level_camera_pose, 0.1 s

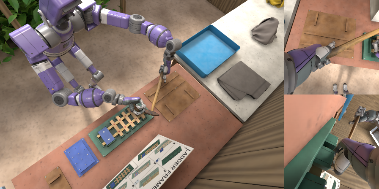R 74 908 302, 59 15 -80, 81 -4 59, 0, tips 17 40 106, 20 50 107, 7 44 68, -10 41 60. L 153 887 564, -74 67 -11, -67 -68 30, 0, tips 64 -97 78, 22 -39 64, 5 -41 52, -12 -40 46. Base. Camera 1770, 7 90 42, 100 -8 0
R519727325559515420581496559000t500500500i500500500m500500500r500500500 L538722391426567489433432530000t500500500i500500500m500500500r500500500 B500500500

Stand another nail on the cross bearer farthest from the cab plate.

R519728325t501503498i500497498m500501499 L538722391426566487433432531000t500501501i500500495m500496500r500498500
